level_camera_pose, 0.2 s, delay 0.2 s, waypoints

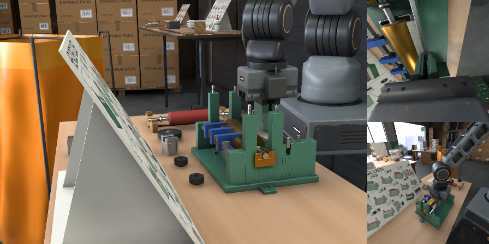R 148 209 784, 1 100 4, 97 -1 23, 6. Base. Camera 297, -1 25 97, 100 3 0
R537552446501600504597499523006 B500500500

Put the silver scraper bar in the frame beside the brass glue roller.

R537555446500600502597499523000 B500500499
